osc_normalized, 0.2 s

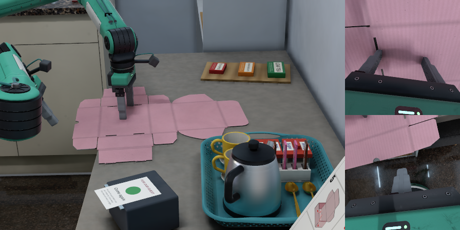R 418 -38 845, 50 8 -87, 3 -100 -7, 0. L 606 100 815, 2 0 -100, -14 -99 0, 88. Base. Camera 773 -1410 1460, -2 91 -41, 100 1 -3

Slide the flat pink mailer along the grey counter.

[0.000, 0.000, 0.000, 0.000, 0.000, 0.000, 1.00, 0.000, 0.000, -0.002, 0.001, 0.004, -0.002, -0.60, 0.000, 0.000, 0.000]
